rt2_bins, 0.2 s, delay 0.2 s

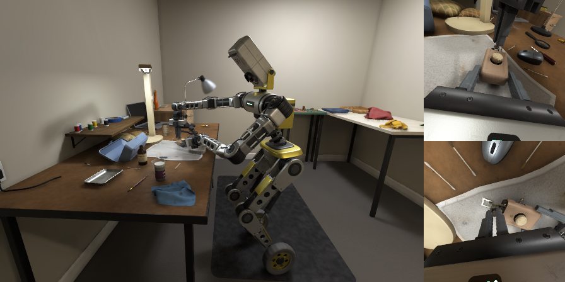R 511 -310 59, 1 1 -100, -86 51 0, 9. L 462 -218 32, 43 -84 -34, -89 -46 0, 60. Base. Camera 550 1095 424, -19 -94 -28, -98 20 0

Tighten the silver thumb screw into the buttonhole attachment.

0 128 128 128 128 128 127 211 128 128 128 128 128 128 151 128 128 128
